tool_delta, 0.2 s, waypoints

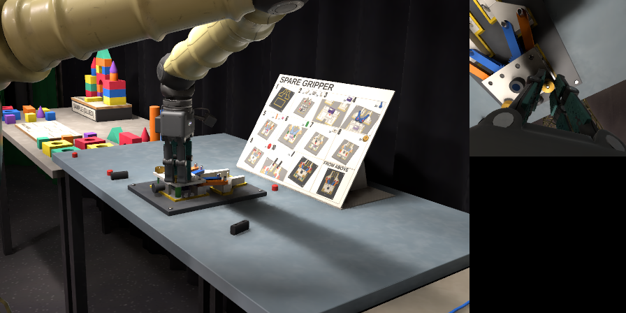R -122 336 1144, 0 100 0, -23 0 -97, 20. Base. Camera 408, 1 25 97, 100 -2 0

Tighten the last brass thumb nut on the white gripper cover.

R499499500501499534480 B500500500
